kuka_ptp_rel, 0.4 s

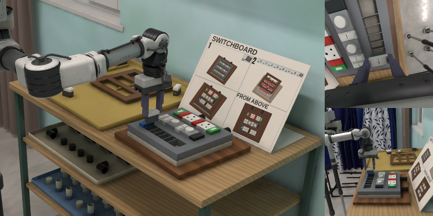R joints 105 91 -84 104 93 -96 -85, 541 -394 123, 0 1 -100, -99 10 0, 43. Torso joints 635. Base. Camera -545 -1455 818, 66 62 -41, 70 -71 5

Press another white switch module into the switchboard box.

PTP_REL {A1 -0.01, A2 -1.61, A3 -1.53, A4 0.40, A5 -1.90, A6 1.09, A7 0.21}
GRIP(33.6)
